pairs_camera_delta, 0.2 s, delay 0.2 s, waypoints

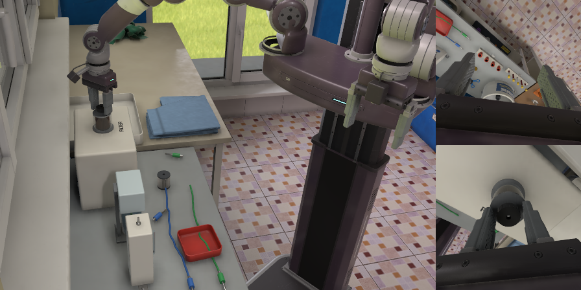R -358 -116 1450, -7 83 56, -87 -33 38, 42. L 307 -29 931, -6 83 55, 73 41 -54, 94. Base. Camera 1019, 6 -83 -55

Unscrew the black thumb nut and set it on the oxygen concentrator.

R: position x=+0 y=+1 z=+1 rotation rx=-3.0 ry=+36.6 rz=+24.5 grip=-16 | L: position x=+0 y=+0 z=+0 rotation rx=+0.0 ry=+0.0 rz=+0.1 | base forward=+0 left=+0 turn_left=+0.0
